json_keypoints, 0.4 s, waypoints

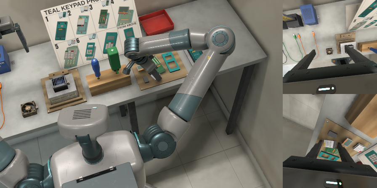R 452 -348 25, 12 -34 -93, 94 34 0, 67. L 580 213 264, 0 0 -100, 0 -100 0, 128. Base. Camera -477 -65 1286, 55 -13 -83, -31 -95 -6
{"right": {"points": [437.3, -307.6, 136.6, 410.9, -363.1, 24.8, 492.5, -333.7, 24.6]}, "left": {"points": [580.7, 213.0, 383.5, 580.4, 139.0, 263.5, 580.4, 287.0, 263.5]}, "base": [0.0, 0.0, 0.000]}

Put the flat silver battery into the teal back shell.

{"right": {"points": [437.2, -308.0, 136.4, 419.8, -360.4, 24.6, 483.5, -337.4, 24.5]}, "left": {"points": [580.9, 212.7, 383.4, 580.7, 138.7, 263.4, 580.7, 286.7, 263.3]}, "base": [-0.2, 0.1, 0.000]}
